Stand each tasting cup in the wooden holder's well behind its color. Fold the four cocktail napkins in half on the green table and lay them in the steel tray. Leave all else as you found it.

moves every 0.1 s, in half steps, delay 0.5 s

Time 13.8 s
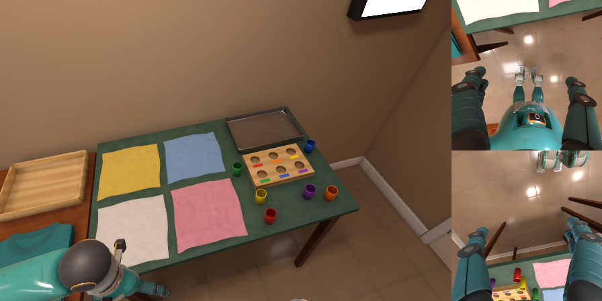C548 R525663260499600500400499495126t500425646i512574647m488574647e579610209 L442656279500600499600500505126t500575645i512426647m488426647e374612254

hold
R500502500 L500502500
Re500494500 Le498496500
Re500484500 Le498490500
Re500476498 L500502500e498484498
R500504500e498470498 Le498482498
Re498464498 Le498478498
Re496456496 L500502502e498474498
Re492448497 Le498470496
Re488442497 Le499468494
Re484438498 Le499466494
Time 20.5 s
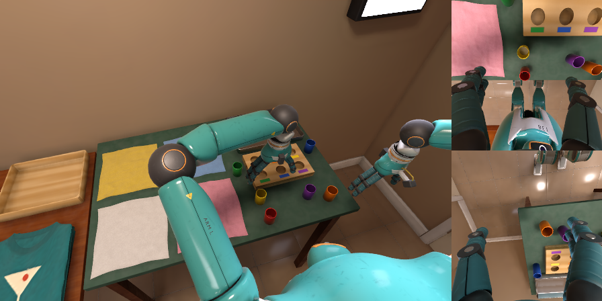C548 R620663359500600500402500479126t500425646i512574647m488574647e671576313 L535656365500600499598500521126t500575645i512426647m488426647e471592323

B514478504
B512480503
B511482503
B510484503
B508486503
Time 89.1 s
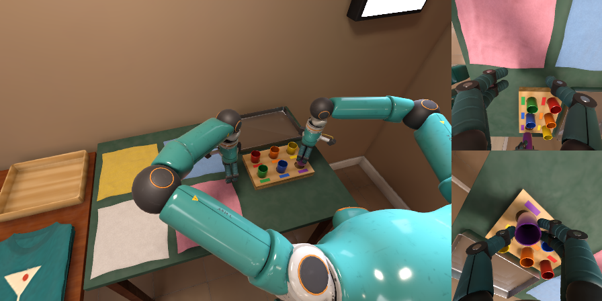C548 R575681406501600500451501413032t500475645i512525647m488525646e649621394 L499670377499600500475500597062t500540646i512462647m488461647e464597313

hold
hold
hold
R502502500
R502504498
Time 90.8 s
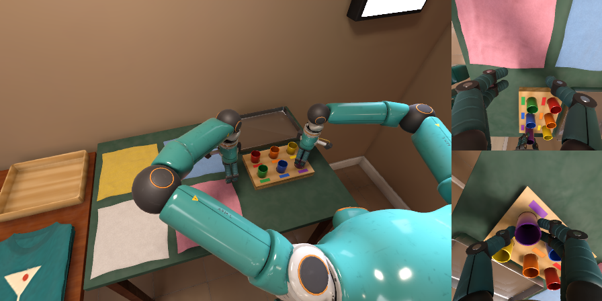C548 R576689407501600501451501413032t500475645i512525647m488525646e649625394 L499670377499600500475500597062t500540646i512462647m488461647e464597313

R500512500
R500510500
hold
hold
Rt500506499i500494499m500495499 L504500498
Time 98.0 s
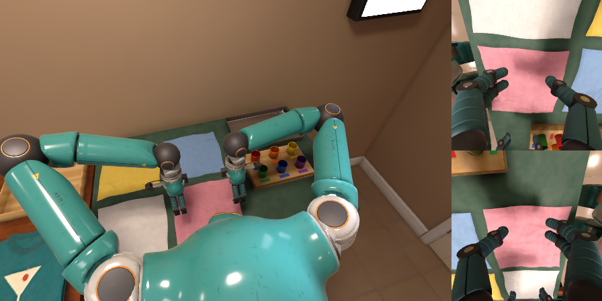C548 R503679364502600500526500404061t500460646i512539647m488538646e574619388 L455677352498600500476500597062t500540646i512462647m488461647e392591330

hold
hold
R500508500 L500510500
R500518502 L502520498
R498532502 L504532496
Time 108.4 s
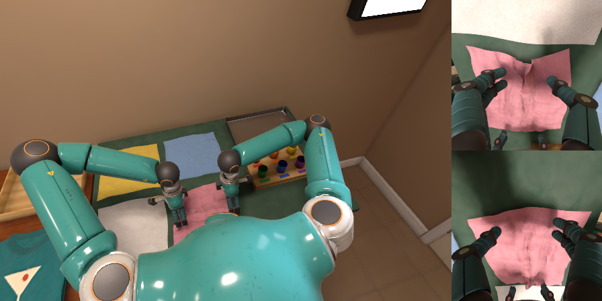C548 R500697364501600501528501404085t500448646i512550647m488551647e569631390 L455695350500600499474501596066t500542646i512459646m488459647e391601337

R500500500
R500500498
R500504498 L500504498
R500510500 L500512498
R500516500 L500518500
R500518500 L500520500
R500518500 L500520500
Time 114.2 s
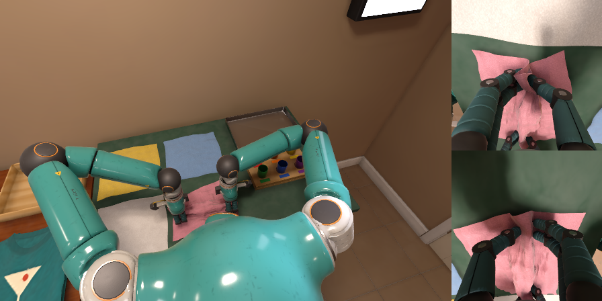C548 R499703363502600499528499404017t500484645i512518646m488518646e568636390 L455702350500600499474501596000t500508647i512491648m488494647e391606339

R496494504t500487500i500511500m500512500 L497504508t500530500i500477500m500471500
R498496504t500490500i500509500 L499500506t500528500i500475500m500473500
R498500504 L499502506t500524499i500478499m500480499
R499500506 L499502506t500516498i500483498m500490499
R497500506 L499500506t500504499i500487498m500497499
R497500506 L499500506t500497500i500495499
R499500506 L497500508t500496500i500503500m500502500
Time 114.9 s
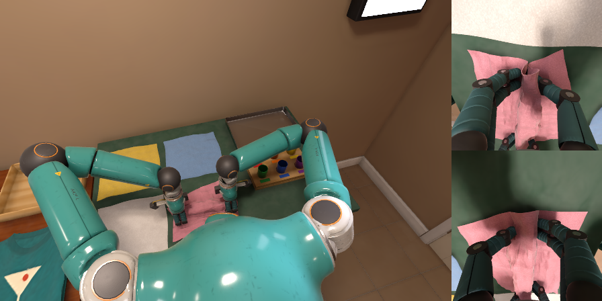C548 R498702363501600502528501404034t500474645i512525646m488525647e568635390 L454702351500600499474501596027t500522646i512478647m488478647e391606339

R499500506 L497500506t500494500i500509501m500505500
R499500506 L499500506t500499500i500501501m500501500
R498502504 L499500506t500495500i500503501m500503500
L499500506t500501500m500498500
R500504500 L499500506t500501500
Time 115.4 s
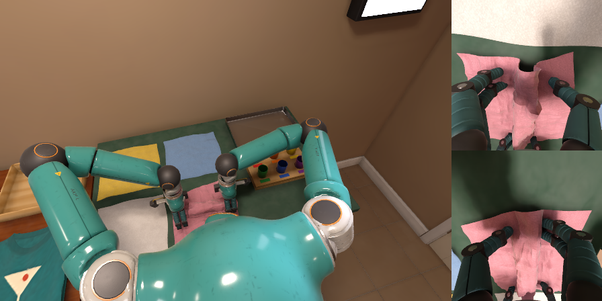C548 R498702365501600501528501404044t500469645i512530646m488530647e568635390 L454703353500600499474501596069t500543645i512454645m488460646e391607339

R500504498 L499500506
R500504500 L499500506
R500504500 L499500506
L499500506
L499500506
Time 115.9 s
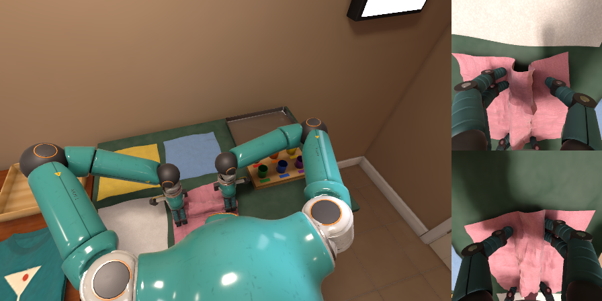C548 R498702366501600501528501404044t500469645i512530646m488530647e568635390 L453703354500600499474501596060t500538645i512460647m488463646e391607339

L499500506
L499502506
L498502504
hold
hold
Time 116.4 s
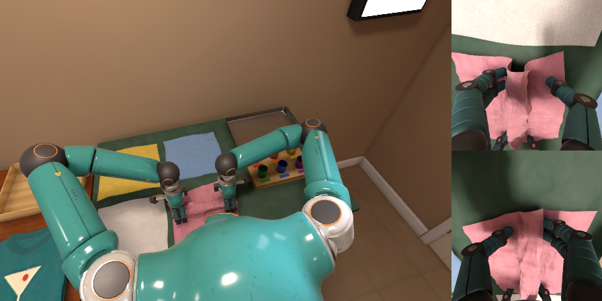C548 R498703366501600501528501404044t500469645i512530646m488530646e568635390 L453703356500600499474501596062t500540645i512461647m488461646e391607339

L500494500504500502500
L500490498508500503500
L501488494514500503500
L503490488517500504500
L504490483519500506500
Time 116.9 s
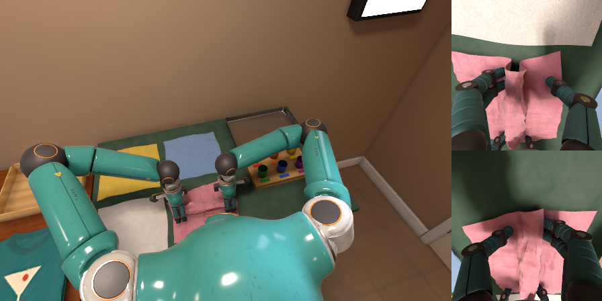C548 R498703366501600501528501404044t500469645i512530646m488530646e568635390 L453703357500600499474501596062t500540645i512460647m488461646e391607339

L506492481521500506500e515486507
L506496481521500506500e521486512
L507502485518502504500e530482515
L511506491512502501500e566438520
L504504498506500501500e598396515
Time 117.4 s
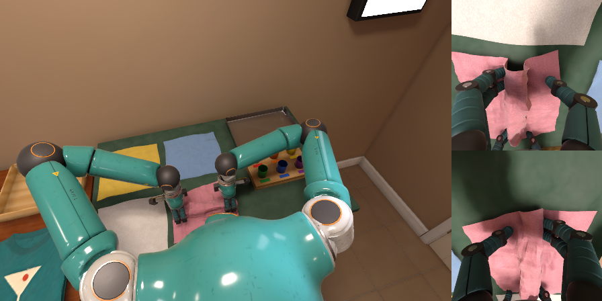C548 R497703366501600501528501404044t500469645i512530646m488530646e568635390 L453700355496599511474488596062t500540645i512461647m488461646e391605339

L494500501e577422503
Le532468499
L498502500500500500500
hold
hold
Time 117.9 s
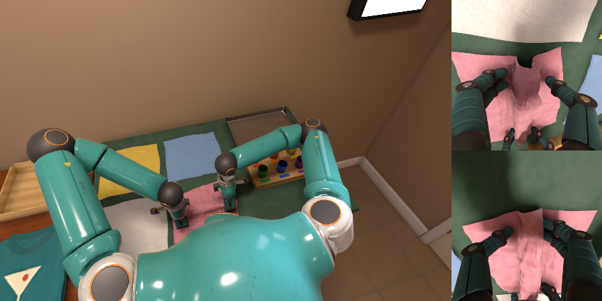C548 R497703366501600501528501404044t500469645i512530646m488530646e568635390 L455700352494597525475474593062t500540645i512461647m488461646e400597342

hold
R500500502t500503500i500496500m500496500 Lt500496500i500504500m500504500
R498500504t500511500i500489500m500488500 L500502498t500488500i500512500m500512500
R499500506t500511500i500489500 L500502498500500502500t500488500i500512500e508496503
R497500506t500511500i500489500m500488500 Lt500488500i500512500m500512500e518490504
R499500506t500502500i500499500m500498500 L502502500t500488500i500512500m500512500e520482502
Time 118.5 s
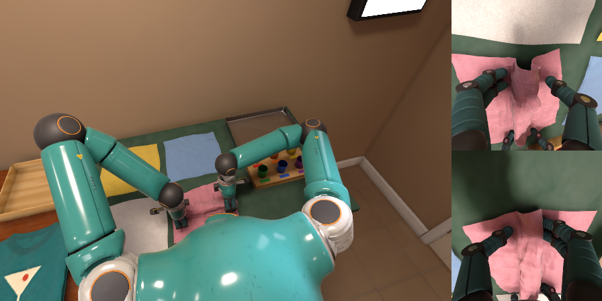C548 R498703366501600501528501404044t500469645i512530646m488530646e568636390 L454700352493596526475473593062t500540645i512461647m488461646e410587342

R499502506t500505499i500496499m500496499 Lt500488500i500512500m500511500e520486502
R499500508t500502500i500499500m500499500 L500502498t500499500i500502500m500501500e522484502
R499500508t500503499i500498499m500497499 L500500498t500496499i500504499m500503499e524486500
R499500506t500501501i500498501m500498501 L502502498t500493498i500506498m500506499e524486502
R498504504t500501500i500499500m500499500 Lm500506499e522488502
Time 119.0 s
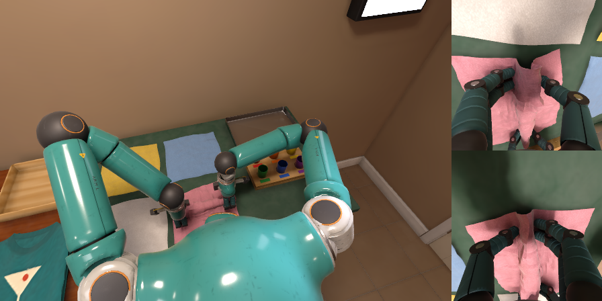C548 R497703367501600501528501404020t500481645i512518646m488518647e568635390 L454700352492596526475473593035t500526645i512475647m488474646e411586342

R497500506t500504499i500497499m500497499 Le522482498
R499500506t500501500i500499500m500499500 L500502498t500497499i500503499m500503499e522490500
Rt500503500i500498500m500497500 L500500498500500500500e522484498
Rt500499501i500499501m500499500 Li500502500m500502500e526484497
Rt500501500i500499500m500498500 L500504498t500499500e526488499
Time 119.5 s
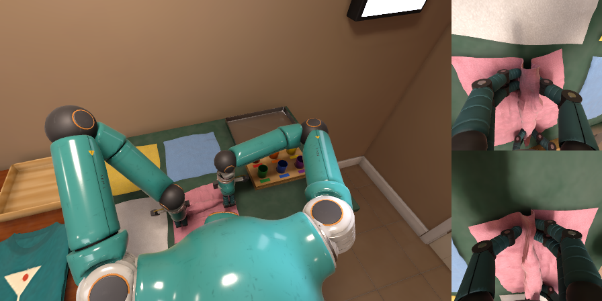C548 R497703369501600501528501404015t500484645i512516646m488516647e568635389 L454701352492596526475473593014t500515644i512485646m488484646e418583343

Rt500505498i500497499m500496499 L500500500m500501500e524486498
Rt500499500i500500501m500500501 L502502498t500499500i500501500m500501500e524492502
Lt500498500i500502500m500502500e524494502
Ri500501501m500502501
Rm500501500 Lt500499500
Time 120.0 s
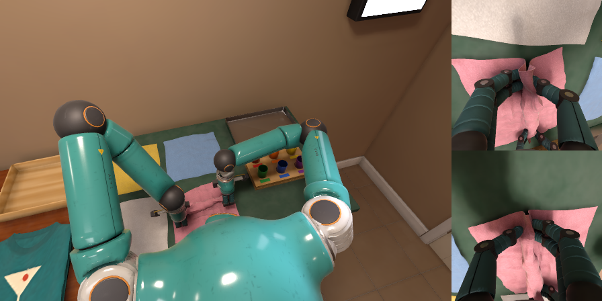C548 R497703370501600501528501404010t500486645i512514646m488514646e568636390 L454702351492596525475473593006t500511643i512489645m488488645e424579343

Lt500501500
Lt500501501i500499501m500499501
Rm500502500 Lt500502501
Rm500501500 Li500498501
Lt500501501i500499500
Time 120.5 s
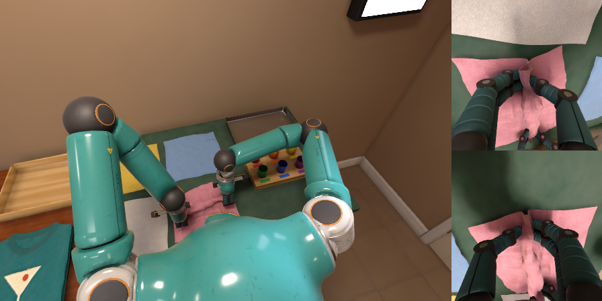C548 R497703370501600501528501404010t500485645i512513647m488513647e568635389 L455702351492596526475473593003t500509643i512490645m488489645e430577342

Lt500501501m500499500
Lt500501501
hold
Rt500502501i500496500m500497500 Lm500501500
Rt500504501i500495500m500495500 Lt500496498i500503499m500503499
Rt500504500i500494500m500495500 Lt500492497i500506498m500506498
Rt500506500i500494500m500495500 Lt500491496i500507498m500507498
Rt500506500i500494500m500494500 Lt500493497
Rt500506500i500494500m500494500 Li500505499m500505498
Rt500506499i500493499m500493499
Rt500503499m500492499 Lt500495499
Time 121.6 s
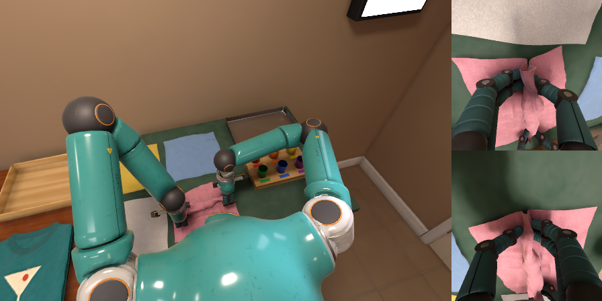C548 R497703370501600501528501404006t500487646i512511647m488512647e568635389 L454702351492596526475473593004t500510644i512490645m488489646e430577342

Rt500504498i500496498m500496498 Lt500495498
Rt500509496i500493497m500493497 Li500505498m500504499
Rt500513494i500490495m500491495 Lt500495498
Rt500515493i500488494m500490495
Ri500489495 Lt500494498
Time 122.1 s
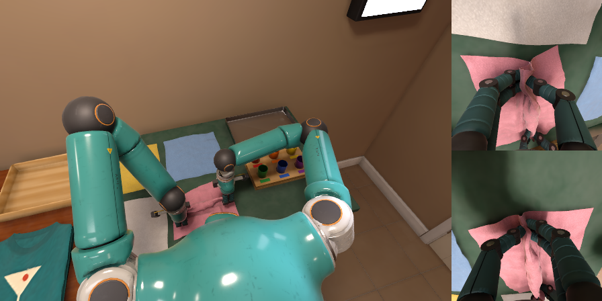C548 R497703370501600501528501404000t500492647i512505648m488508648e568635389 L454702351492596526475473593000t500506643i512494645m488493645e430577342

Rm500491496 Li500506498
Lm500505498
hold
Lt500494497
R500502500
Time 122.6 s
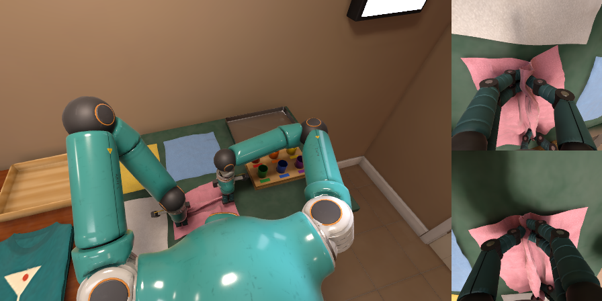C548 R497703370501600502528501404000t500492646i512504648m488505647e568635389 L454702351492596526475473593000t500506643i512493645m488493645e430577342

R498496500502500500500 L498494504498500500500
R498488502 L497488508494500499500e496482484
R498480502504500502500 L497482510492500499500e494474478
R500478502 L497480510492500497500e498474476
R500478502504500502500 L497478512492502497500e502472476
R500478502 L497480512492500497500e504478480
R498478502504500500500 L497482512492500499500e502482484
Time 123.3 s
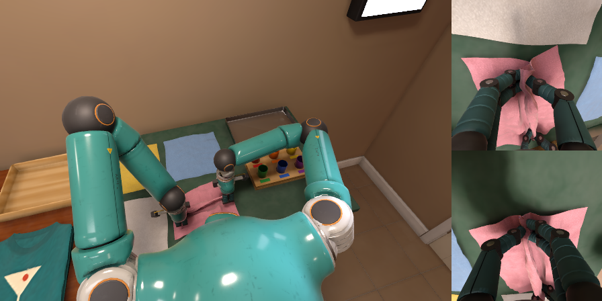C548 R496703370501600502528502404000t500493646i512504648m488505647e568634390 L454701351492597525475474593000t500506644i512493646m488493645e430576342

R498480502504500500500 L499482510494500499500e498486484
R498480502 L499484510494500499500e487492487
R500484502502500502500 L499486508494500497500
R500490502 L499490506
hold
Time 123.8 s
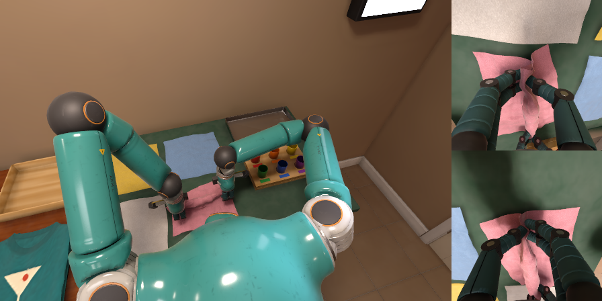C548 R496697371500600505528505404000t500493646i512504648m488505647e568631390 L454696354495598517474482595000t500506644i512493646m488493645e429570336

R500500500
hold
L500500500
R498492504502500500500 L499494506
R497484510 L497488512e469504495
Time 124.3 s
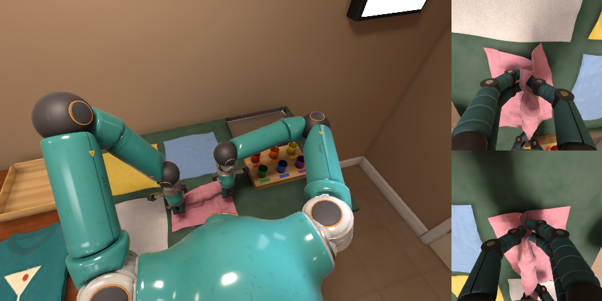C548 R496692372499600508528508404000t500493646i512504648m488505647e568628390 L454692356497599512474487596000t500506644i512493646m488493645e426568333

R493478515502498500500 L494482519e455508492
R494476519504498500500 L492480523e449514493
R494474519504500502500 L492478525e449518493
R494472519504500502500 L492478525e451520493
R494472519504500502500 L492478525e457522494
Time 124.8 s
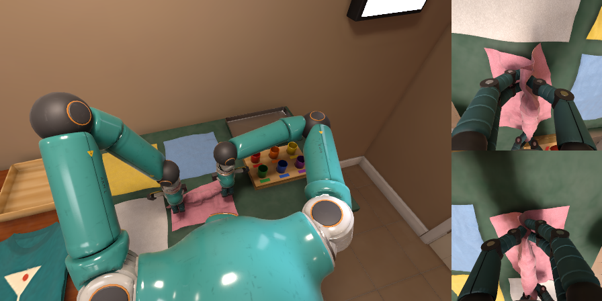C548 R496691372499600509528509404000t500493646i512504648m488505647e568628390 L453691357497599512474487596000t500506644i512493646m488493645e425568332

R494474521 L493480527500500502500e459520496
R492474523504500502500 L493480527e464524499
R492476523 L493482527e466524499
R492480525504500500500 L491484529e472524501
R493482527 L491488529502500500500e482518502
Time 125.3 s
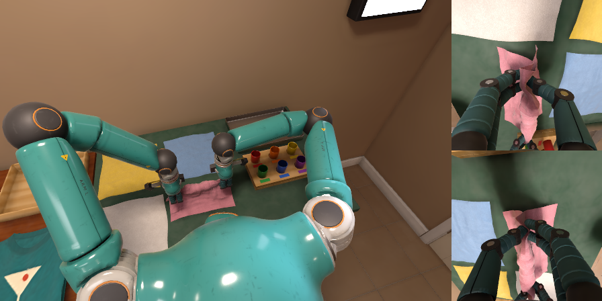C548 R494684377499599512528512405000t500493646i512504648m488505647e568623390 L452686363497599512474488596000t500506644i512493646m488493645e412571331

R489482529502500502500 L491488531
R489484529502500502500 L493488531502500502500
R491488529504500502500 L493490531502500502500
R491488531 L491490531
R489490531 L491492531502500500500
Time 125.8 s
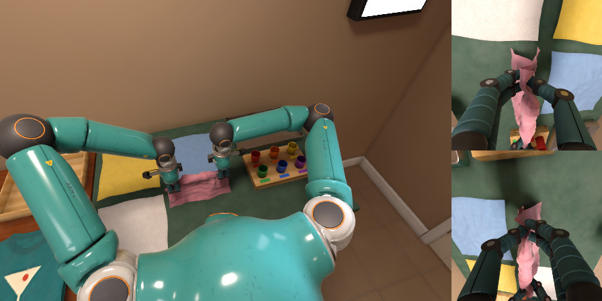C548 R492678384498599515528515405000t500493646i512504648m488505647e568620389 L449681371496599512475487596000t500506644i512493646m488493645e403578330

R489490529502500500500 L491492531
R492492525 L492494525502500500500
R496494518502500502500 L496496517
R497496508 L499498508502500502500
L500498504
